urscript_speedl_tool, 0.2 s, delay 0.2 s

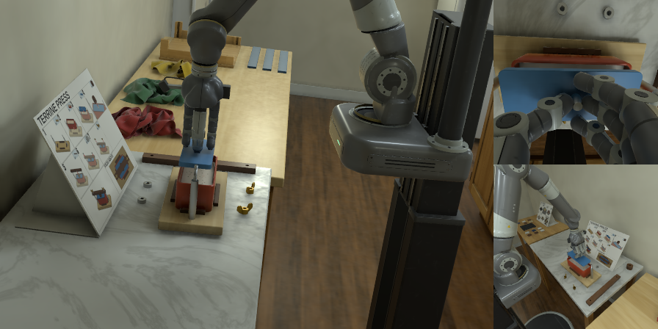R -50 643 1699, 0 100 10, 1 -10 100, 9, tips 0 -16 175, 30 6 176, 0 17 179, -30 5 177. Base. Camera 1654, 4 38 93, 99 -11 0

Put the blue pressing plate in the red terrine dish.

speedl(in_tool([-0.004, -0.003, 0.026, 0.00, 0.00, 0.00]), a=5)
rq_move(255)
set_thumb([0.000, 0.000, 0.000])
set_index([0.000, 0.000, 0.000])
set_middle([0.000, 0.000, 0.000])
set_ring([0.000, 0.000, 0.000])
set_base([0.000, 0.000, 0.00])
